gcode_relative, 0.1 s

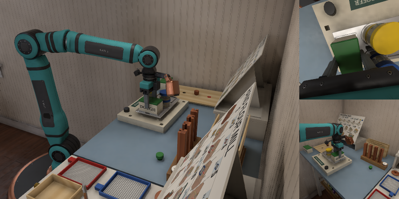R 558 -31 101, 0 0 -100, 40 91 0, 58. Base. Camera 674 -1053 616, -10 89 -44, 99 11 -2

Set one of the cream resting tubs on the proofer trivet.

G91 G1 X0.0 Y0.0 Z0.0 A0.0 B0.0 C0.0 S47.7
